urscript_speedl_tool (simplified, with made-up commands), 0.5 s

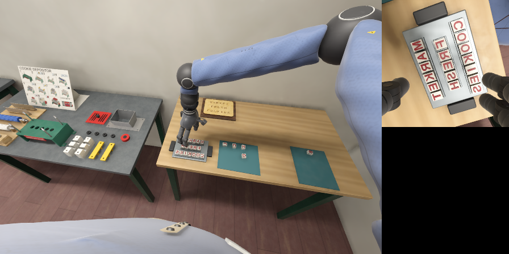R -6 667 497, 0 100 -1, -52 0 -85, 95, tips 0 -59 177, 15 58 178, -15 58 178. Base. Camera 800, 0 77 64, 100 0 0

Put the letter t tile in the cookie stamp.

speedl(in_tool([0.075, 0.008, -0.106, 0.00, 0.00, 0.00]), a=5)
rq_move(95)
set_thumb([0.000, 0.000, 0.000])
set_index([0.000, 0.000, 0.000])
set_middle([0.000, 0.000, 0.000])
set_base([0.000, 0.000, 0.000])
